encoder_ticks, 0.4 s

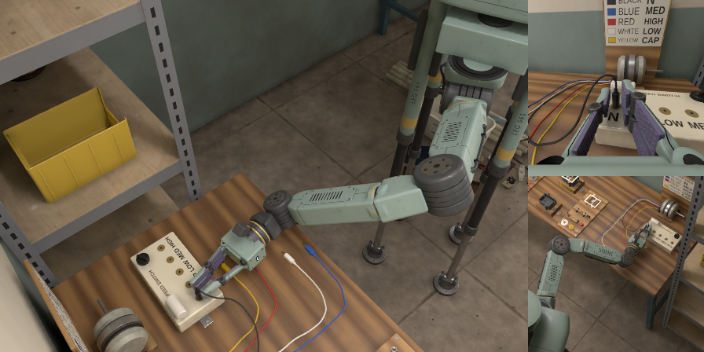R joints -11 103 119 98 -4 -66 60, 901 -334 68, 96 -25 -10, -25 -97 0, 18. Torso joints 598. Camera 1270 65 1042, -54 -34 -77, -49 87 -4
1928,3225,3399,3159,2005,1292,2730,18,598

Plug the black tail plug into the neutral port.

1931,3222,3399,3149,2006,1298,2731,18,598
